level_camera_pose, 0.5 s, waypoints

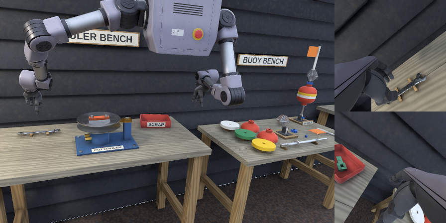R 233 398 1459, 0 100 0, -29 0 96, 96, tips 15 -12 123, 26 105 124, 5 106 125, -16 106 122, -40 102 103. L -663 430 1176, -2 100 1, 39 2 -92, 31, tips 15 -24 124, 23 -70 125, 5 -70 125, -11 -40 66, -27 -37 60. Base. Camera 580, 2 31 95, 100 -8 0
R558599615500600500471500596096t500500500i500500500m500500500r500500500l500500500 L334608544498600501539502408031t500500500i500500500m500500500r500500500l500500500 B500500500

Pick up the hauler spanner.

R558599614500600500471500596096 L335608544498600500539501408031t499500500 B524509494
